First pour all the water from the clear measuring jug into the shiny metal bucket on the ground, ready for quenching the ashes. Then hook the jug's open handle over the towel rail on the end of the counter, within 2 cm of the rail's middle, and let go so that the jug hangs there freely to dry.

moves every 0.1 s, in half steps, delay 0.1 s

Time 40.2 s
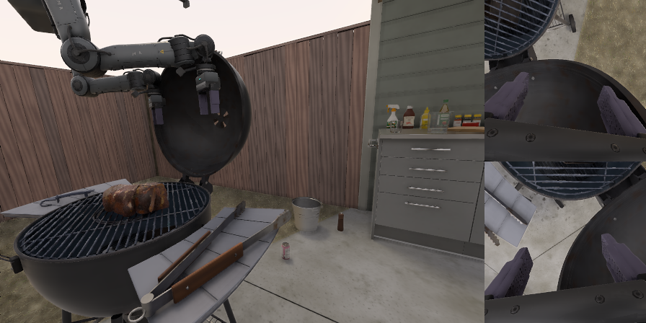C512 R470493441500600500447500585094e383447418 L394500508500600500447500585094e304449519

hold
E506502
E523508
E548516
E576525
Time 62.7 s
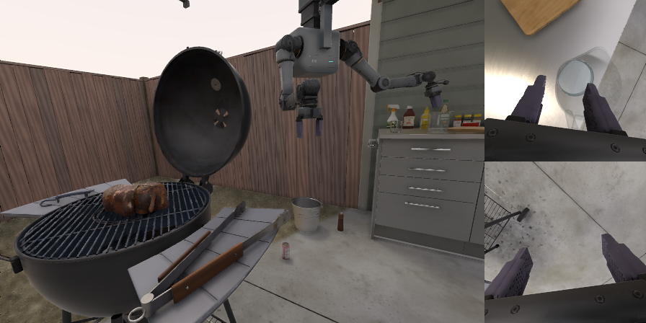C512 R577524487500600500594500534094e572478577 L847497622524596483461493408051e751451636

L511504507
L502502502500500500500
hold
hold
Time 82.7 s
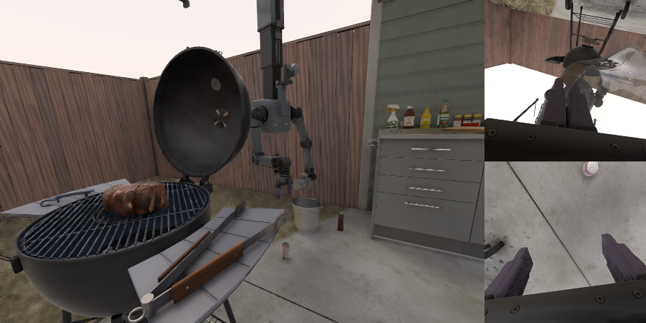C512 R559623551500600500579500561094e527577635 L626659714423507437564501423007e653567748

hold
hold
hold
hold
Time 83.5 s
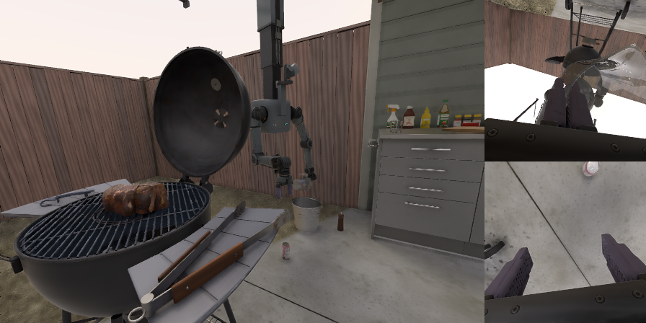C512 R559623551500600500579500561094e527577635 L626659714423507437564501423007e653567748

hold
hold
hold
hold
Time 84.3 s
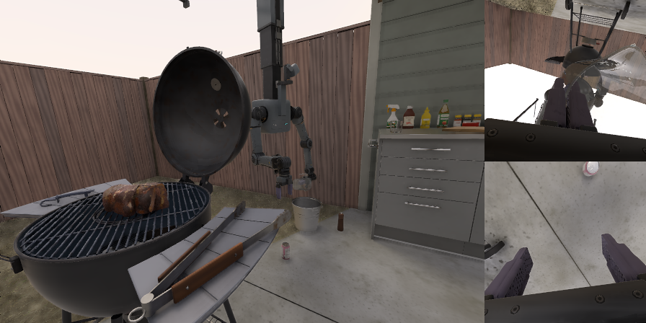C512 R559623551500600500579500561094e527577635 L626659714423507437564501423007e653567748

hold
hold
hold
hold
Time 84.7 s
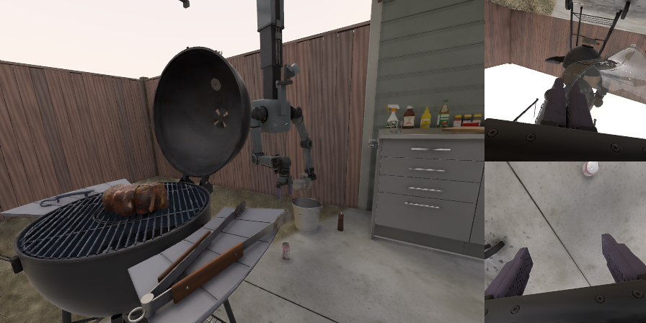C512 R559623551500600500579500561094e527577635 L626659714423507437564501423007e653567748

hold
hold
hold
hold
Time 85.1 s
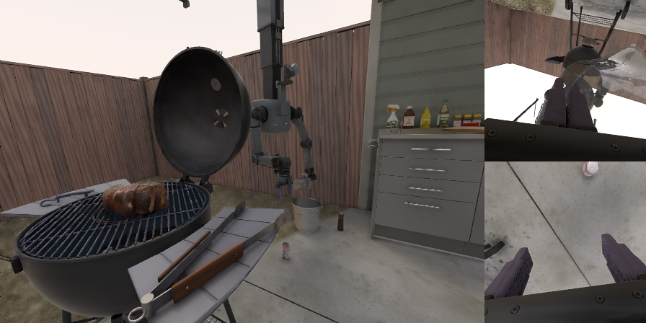C512 R559623551500600500579500561094e527577635 L626659714423507437564501423007e653567748

hold
hold
hold
hold
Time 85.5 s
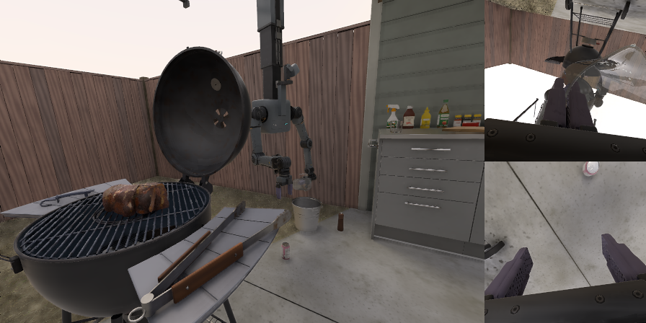C512 R559623551500600500579500561094e527577635 L626659714423507437564501423007e653567748

hold
hold
hold
hold
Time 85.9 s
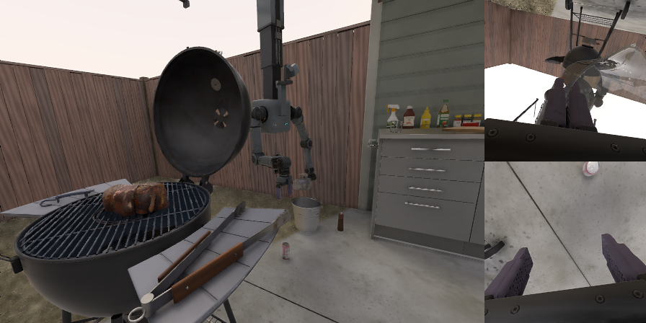C512 R559623551500600500579500561094e527577635 L626659714423507437564501423007e653567748

hold
L505494498501498498500
L512488493502494496500
L527478490504490495500
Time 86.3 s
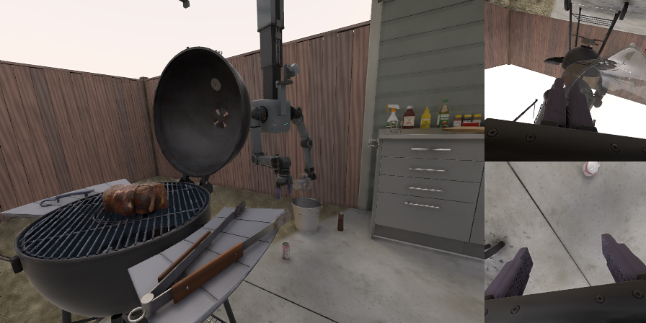C512 R559623551500600500579500561094e527577635 L627658713424509435565501424007e656565751

L538468485506484492500
L549454481508478488500
L557444478510472487500
L562440481512470488500e557418549
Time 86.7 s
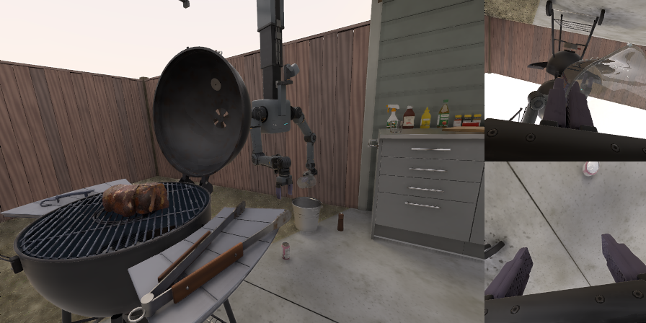C512 R559623551500600500579500561094e527577635 L637649709437520425577501436007e669550762

L565438484512470488500e549416541
L566436487514468489500e541414539
L564434490514468489500
L563436497514470489500
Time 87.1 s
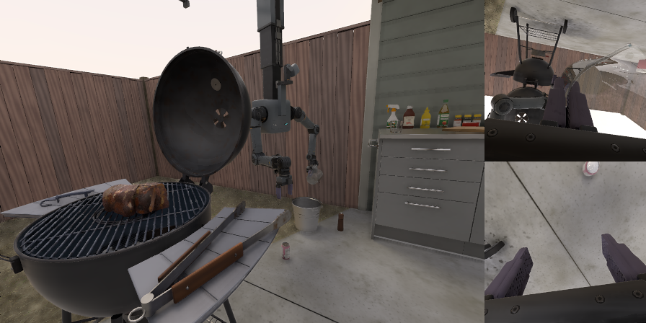C512 R559623551500600500579500561094e527577635 L652635706459535416590500456007e679530771

L564436499515470492500
L563436503517470492500
L564436506517470492500
L565436508516470494500
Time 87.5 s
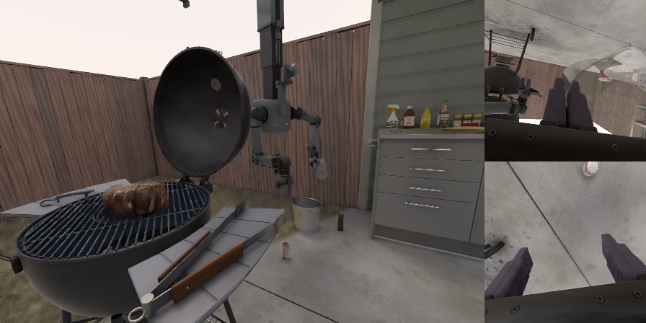C512 R559623551500600500579500561094e527577635 L666621706482549415598498479007e684510775

L564436510517470497500
L563436512517470497500
L564436515517470497500
L563438516519470498500
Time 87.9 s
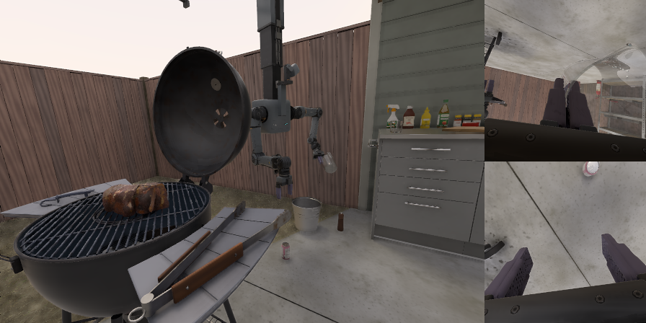C512 R559623551500600500579500561094e527577635 L680607709503561421600497502007e687490775

L562438518518472500500
L564438519517472501500
L563438521519470502500
L563440521519470502500e472408489
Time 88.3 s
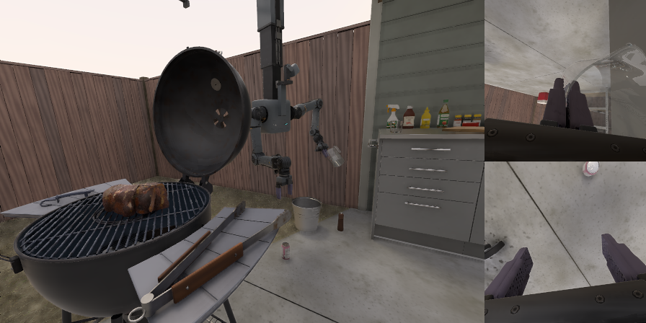C512 R559623551500600500579500561094e527577635 L694593714520573434597496525007e684468772

L565440522518470504500e470412484
L564440523517470506500e468414478
L565442522519470507500
L566442520519470507500
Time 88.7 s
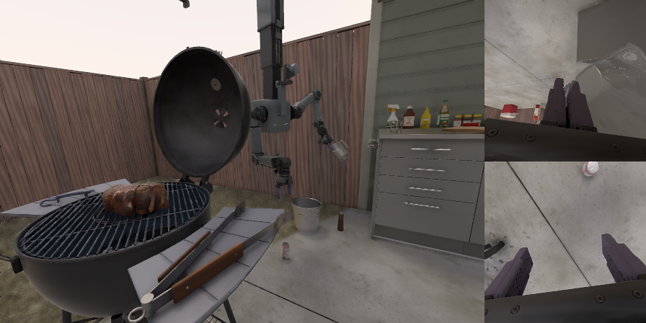C512 R559623551500600500579500561094e527577635 L709580719529583452588496546007e677449767

L566442520516470508500
L568446519515470509500
L570448515515470509500
L572450512515470509500e487478485
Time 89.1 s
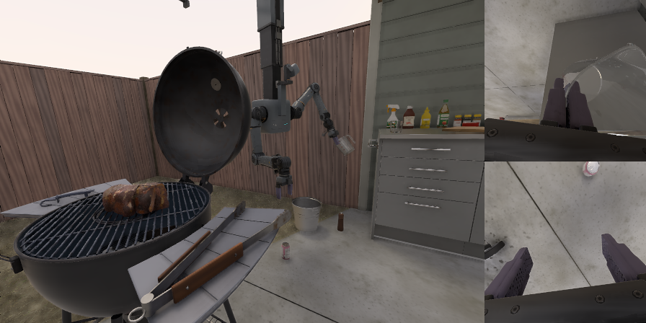C512 R559623551500600500579500561094e527577635 L724568723532590471576494565007e672437759

L573454510515470511500e494500508
L573460505514470513500e511508496
L571464500512472512500e525516485
L562472496511476510500e527522489
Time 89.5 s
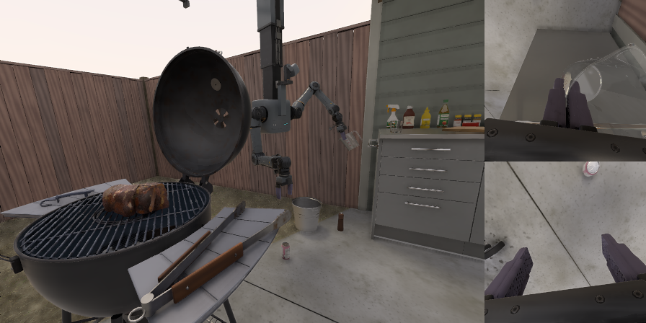C512 R559623551500600500579500561094e527577635 L740559724527596487560494580007e674438758

L549480494507482508500e527518484
L530488497506488505500e520510481
L519492498504492502500e512504484
Le506502492
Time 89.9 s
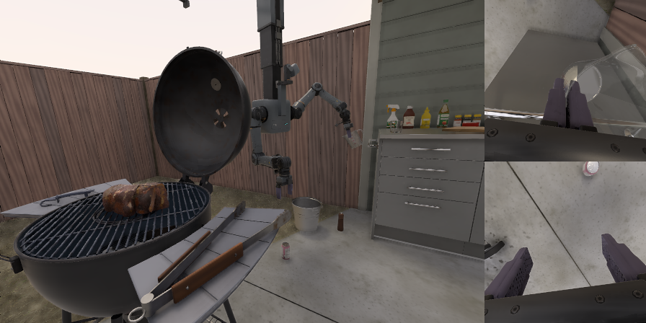C512 R559623551500600500579500561094e527577635 L748556723523597495551493586007e678441755

L503498499
hold
hold
hold
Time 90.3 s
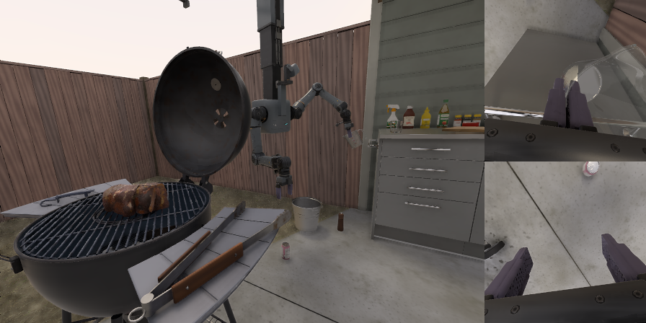C512 R559623551500600500579500561094e527577635 L748555723523597495551493586007e678441755

hold
L502498501503500499500
hold
L503498499500500500500
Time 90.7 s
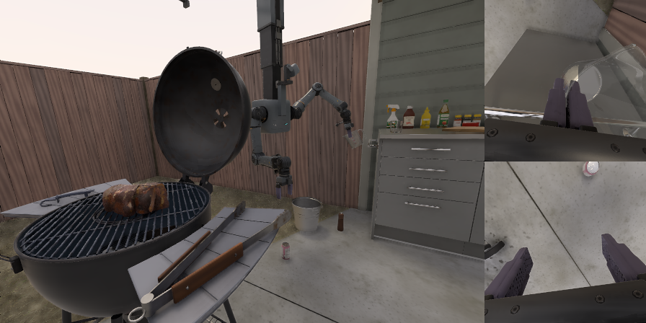C512 R559623551500600500579500561094e527577635 L748555723523597496551492586007e678441754

hold
hold
L505500498
L513502495
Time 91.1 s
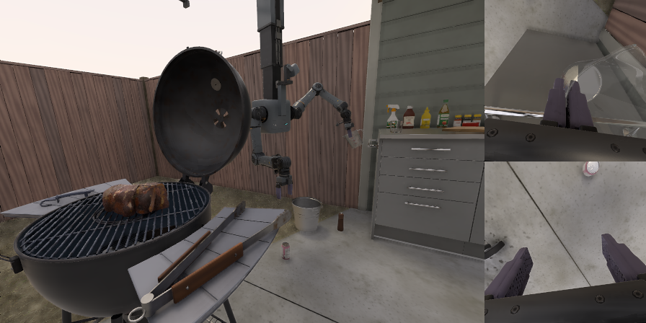C512 R559623551500600500579500561094e527577635 L749555723523597495551493586007e679441754

L524506491500498500500
L531510486
L533516482498498499500
L532524484
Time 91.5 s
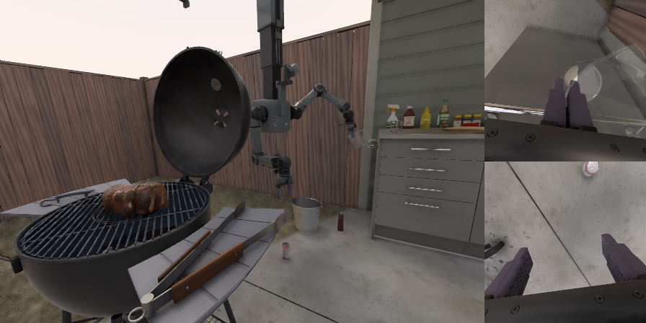C512 R559623551500600500579500561094e527577635 L755558720522597495550493587007e683445751

L526534486
L524540487
L522544486
L519546487499500497500e525532481
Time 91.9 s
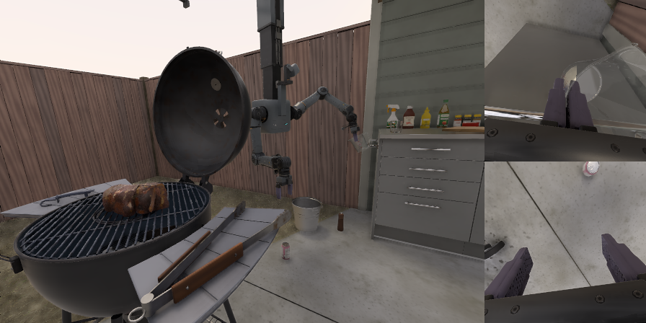C512 R559623551500600500579500561094e527577635 L760567717522597494549494587007e690453748

L519546489500500496500
L518544491498500495500
L515540492496500494500
L512536493496500494500
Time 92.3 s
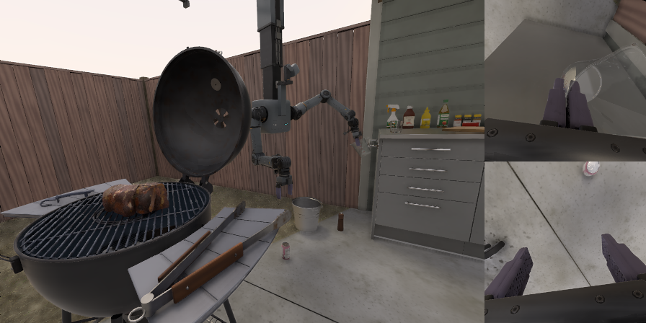C512 R559623551500600500579500561094e527577635 L764577714525596493549494587007e694461746

L510530493
L507522494499500497500
L505514498
L503508499499500497500
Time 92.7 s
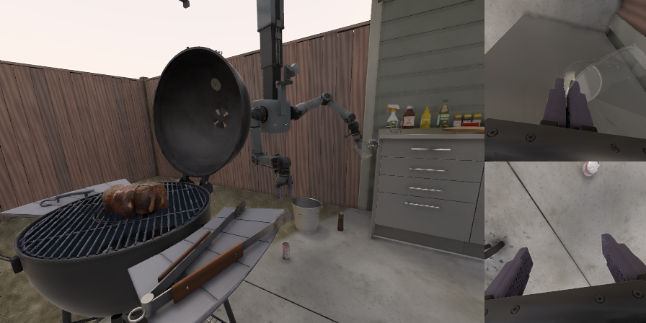C512 R559623551500600500579500561094e527577635 L766583713527596492549494587007e696465745

hold
hold
hold
L500500500500500500532
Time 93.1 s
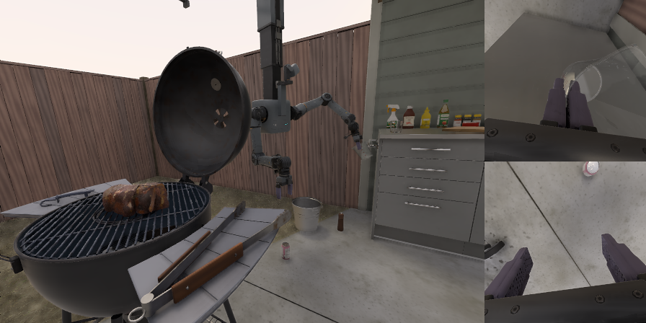C512 R559623551500600500579500561094e527577635 L766583713528596491549494587007e696465746

hold
hold
hold
L500500500
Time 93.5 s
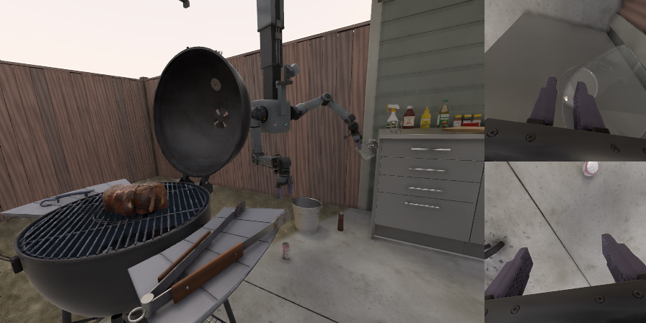C512 R559623551500600500579500561094e527577635 L766583713528596491549494587039e696465746

hold
L499498502
L496492503
L490482507
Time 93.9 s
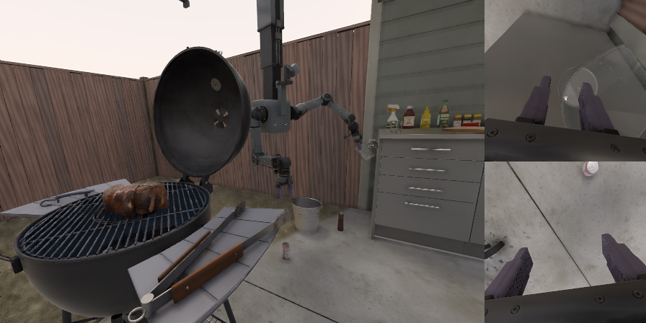C512 R559623551500600500579500561094e527577635 L765582713528596491549494587039e696465746

L484472510e487472509
L478462514
L470454517
L459454521502500501540
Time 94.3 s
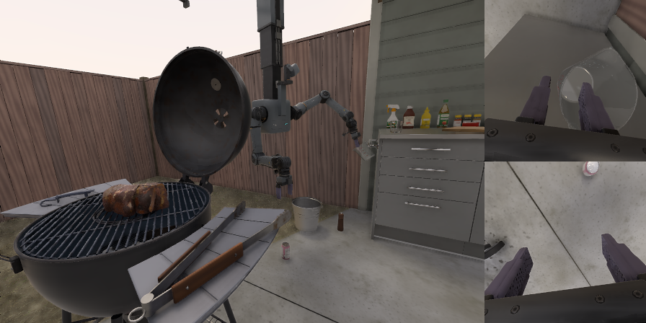C512 R559623551500600500579500561094e527577635 L760574716528596491549494587039e691457750

L449458520502500501540
L435464520500498500540e458450524
L423470523499500502540e451448524
L421476523499500502540e452454522
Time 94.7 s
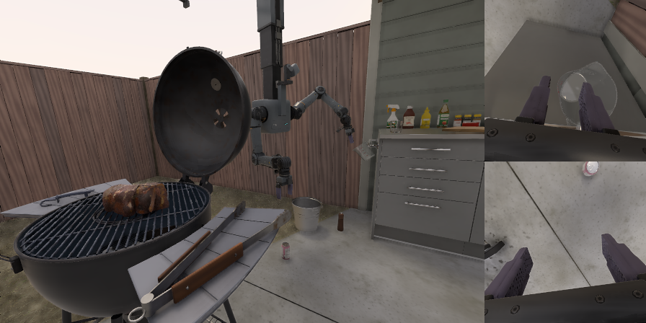C512 R559623551500600500579500561094e527577635 L746566721528596492549493587055e681446756

L429482520500500500539e458462518
L447488515
L465492508
L482494505
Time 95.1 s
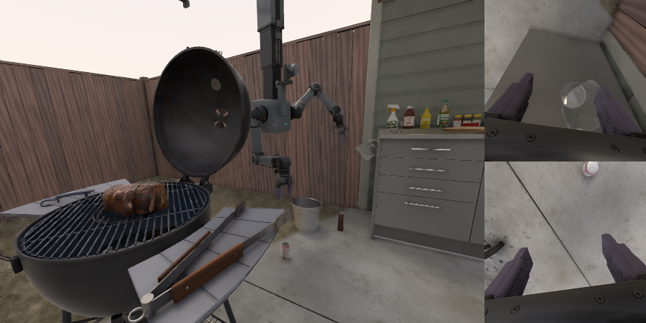C512 R559623551500600500579500561094e527577635 L734563725528596492549493587094e674439760

L493498501
hold
hold
hold
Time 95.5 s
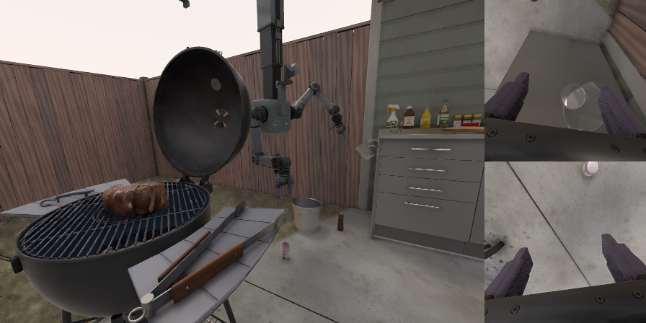C512 R559623551500600500579500561094e527577635 L733562725528596492549493587094e673439760

hold
hold
hold
hold
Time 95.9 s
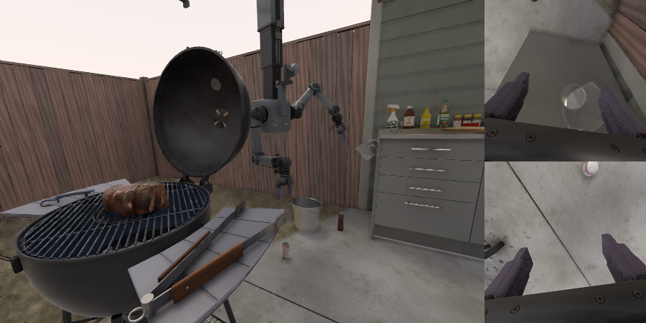C512 R559623551500600500579500561094e527577635 L733562725528596492549493587094e673439760

hold
hold
hold
hold
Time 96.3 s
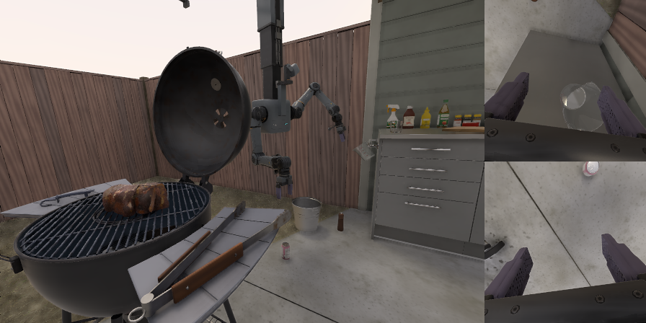C512 R559623551500600500579500561094e527577635 L733562725528596492549493587094e673439760

hold
hold
hold
hold
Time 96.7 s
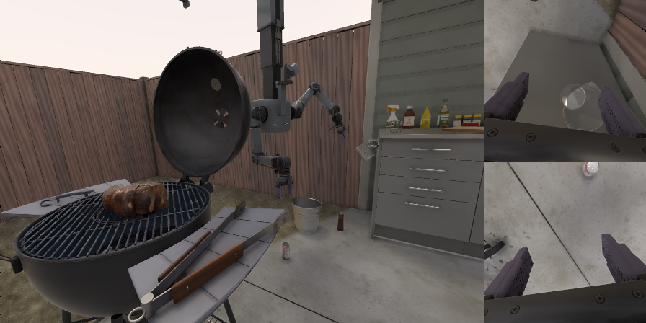C512 R559623551500600500579500561094e527577635 L733562725528596492549493587094e673439760

hold
hold
hold
hold
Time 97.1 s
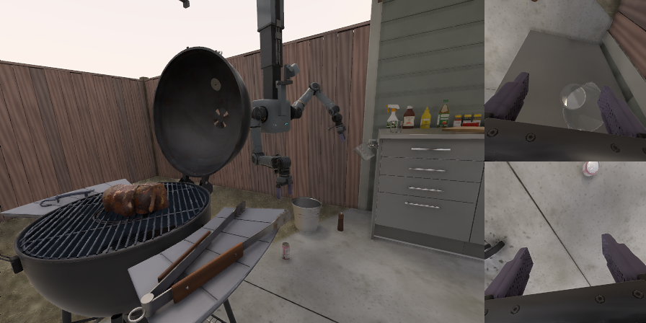C512 R559623551500600500579500561094e527577635 L733562725528596492549493587094e673439760

done
